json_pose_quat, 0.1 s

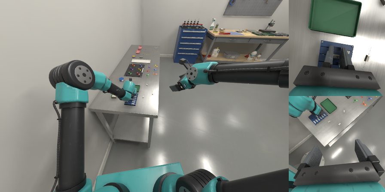R 483 -270 306, 64 32 -70, 61 -76 21, 94. L 721 12 37, 53 -9 -84, -25 -97 -5, 21. Camera 51 -11 654, 70 -10 -70, -13 -99 0
{"right": {"position": [0.483, -0.270, 0.306], "rotation": [0.031, -0.855, -0.344, -0.387], "gripper": 0.094}, "left": {"position": [0.721, 0.012, 0.037], "rotation": [0.011, 0.951, -0.129, 0.282], "gripper": 0.021}}

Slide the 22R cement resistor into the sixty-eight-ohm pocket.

{"left": {"position": [0.720, 0.011, 0.035], "rotation": [0.011, 0.953, -0.131, 0.274], "gripper": 0.016}}
